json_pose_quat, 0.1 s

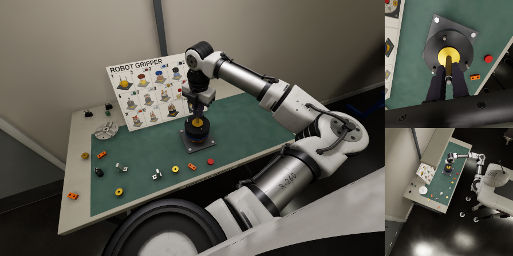R 643 -203 1024, 0 -1 -100, -82 -57 0, 11. Base. Head -21 51. Camera 241 -27 1466, 59 -22 -78, -36 -93 0
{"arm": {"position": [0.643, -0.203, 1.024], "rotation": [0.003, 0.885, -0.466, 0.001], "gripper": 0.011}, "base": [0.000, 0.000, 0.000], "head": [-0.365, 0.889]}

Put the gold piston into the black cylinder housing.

{"arm": {"position": [0.643, -0.203, 1.011], "gripper": 0.000}}
